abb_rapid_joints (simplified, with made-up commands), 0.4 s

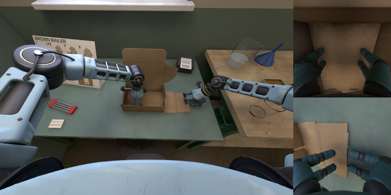R joints 85 62 -118 92 -63 47 -74, 455 -256 1, 2 45 -89, -5 -89 -45, 24, tips 19 -20 109, 19 20 108, -19 20 108, -19 -21 109. L joints 93 15 -121 86 -84 60 65, 465 48 16, 0 0 -100, 100 -5 0, 84, tips 18 50 131, 19 -50 131, -19 -51 131, -19 50 131. Torso joints 697. Base. Head 0 57. Camera 118 -2 584, 54 0 -84, 0 -100 0
T_ROB_R: MoveAbsJ [85.4,62.2,-117.8,92.5,-63.4,46.6,-74.0], v10, fine, tool0;
T_ROB_R: g_MoveTo 23.9;
T_ROB_R: Set_thumb [18.6,-20.4,108.9];
T_ROB_R: Set_index [18.6,19.7,108.3];
T_ROB_R: Set_middle [-18.6,20.0,108.2];
T_ROB_R: Set_ring [-18.6,-20.8,109.0];
T_ROB_L: MoveAbsJ [93.2,15.1,-121.3,85.7,-83.8,59.8,65.2], v10, fine, tool0;
T_ROB_L: g_MoveTo 84.2;
T_ROB_L: Set_thumb [18.4,50.4,131.1];
T_ROB_L: Set_index [18.6,-50.0,131.0];
T_ROB_L: Set_middle [-18.6,-50.5,131.1];
T_ROB_L: Set_ring [-18.6,49.9,131.1];
Set_torso [696.8];
Set_base [0.0,0.0,0.0];
Set_head [-0.1,57.2];

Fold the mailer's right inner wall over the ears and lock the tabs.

T_ROB_R: MoveAbsJ [85.2,60.6,-117.8,92.7,-63.8,45.9,-72.1], v30, fine, tool0;
T_ROB_R: g_MoveTo 24.8;
T_ROB_R: Set_thumb [18.5,-20.5,109.0];
T_ROB_R: Set_index [18.6,20.4,109.0];
T_ROB_R: Set_middle [-18.6,20.7,108.9];
T_ROB_R: Set_ring [-18.6,-21.3,109.2];
T_ROB_L: MoveAbsJ [91.8,14.8,-121.7,84.3,-83.8,59.2,64.1], v20, fine, tool0;
T_ROB_L: g_MoveTo 82.5;
T_ROB_L: Set_thumb [18.9,49.0,131.9];
T_ROB_L: Set_index [18.6,-50.2,131.8];
T_ROB_L: Set_middle [-18.6,-48.8,131.9];
T_ROB_L: Set_ring [-18.6,49.9,131.0];
Set_torso [695.5];
Set_base [-0.1,0.0,0.0];
Set_head [0.0,57.2];
